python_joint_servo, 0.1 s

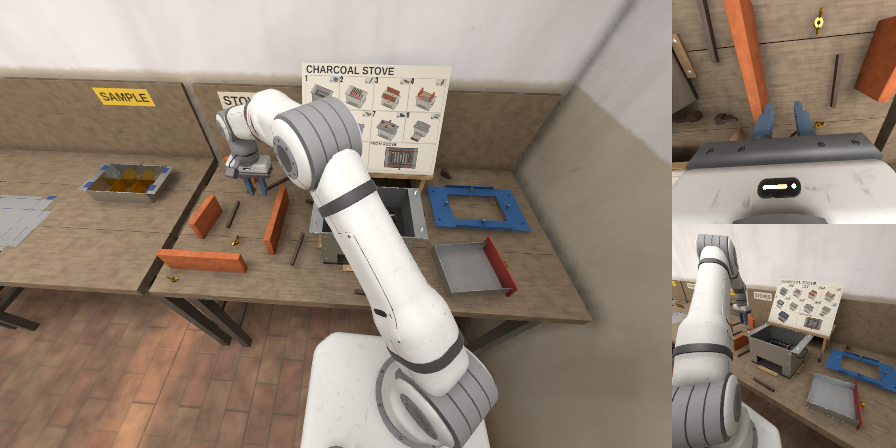R joints -44 44 72 0 64 42, 534 451 126, -1 0 -100, -3 100 0, 28. Torso joints 469. Base. Camera -1 158 674, 62 6 -78, 10 -100 0
arm.servo_j([-0.759, 0.774, 1.254, 0.003, 1.119, 0.727])
arm.gripper.move(0.028)
torso.move(0.469)
base.move(0.000, 0.000, 0.000)

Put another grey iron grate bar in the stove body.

arm.servo_j([-0.804, 0.911, 1.077, 0.005, 1.153, 0.770])
